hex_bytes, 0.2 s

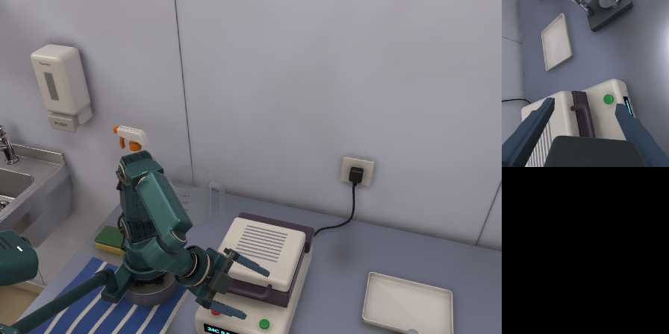R -4 713 573, 62 74 25, -50 62 -61, 80. Camera 1820, 0 59 81, 100 1 0

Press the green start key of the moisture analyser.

done
